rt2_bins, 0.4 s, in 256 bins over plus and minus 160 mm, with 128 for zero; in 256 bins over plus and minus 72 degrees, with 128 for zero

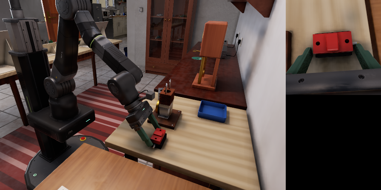R 660 -66 24, 59 6 -80, 11 -99 0, 83. Base. Camera 871 -540 448, -43 78 -45, 87 49 2

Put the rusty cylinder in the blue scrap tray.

0 108 128 162 128 128 128 62 128 128 128
